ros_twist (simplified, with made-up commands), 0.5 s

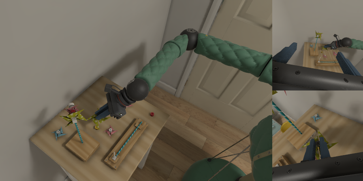R 850 123 101, 63 42 -65, 56 -83 1, 13. L 549 407 342, 88 -43 -19, -44 -90 -1, 110. Camera 623 473 782, 14 -61 -78, -94 -32 8

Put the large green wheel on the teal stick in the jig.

right_twist: {linear: {x: -0.126, y: 0.106, z: 0.063}, angular: {x: 0.00, y: 0.00, z: -0.01}}
right_gripper: {position: 0.003}
left_twist: {linear: {x: 0.000, y: 0.000, z: 0.000}, angular: {x: 0.00, y: 0.00, z: 0.00}}
left_gripper: {position: 0.110}
